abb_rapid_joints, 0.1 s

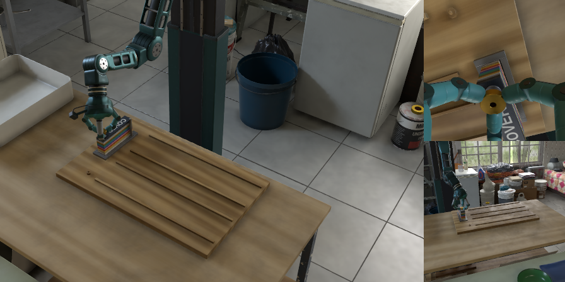R joints 5 20 89 25 -78 141, 539 5 105, -2 0 -100, -82 -58 1, 22, tips 0 -20 136, 16 9 136, -16 9 136. Torso joints 800. Base. Camera 1698 1014 1326, -69 -35 -64, -48 88 3
MoveAbsJ [5.2,19.6,89.2,25.4,-78.3,141.4], vmax, fine, tool0;
g_MoveTo 21.9;
Set_thumb [0.0,-20.5,135.7];
Set_index [16.1,9.3,135.6];
Set_middle [-16.2,9.3,135.6];
Set_torso [800.3];
Set_base [0.0,0.0,0.0];

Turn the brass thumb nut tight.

MoveAbsJ [1.2,17.0,93.1,8.3,-70.9,167.8], vmax, fine, tool0;
g_MoveTo 7.0;
Set_thumb [0.0,-18.0,134.2];
Set_index [13.6,7.3,134.1];
Set_middle [-13.7,7.8,134.0];
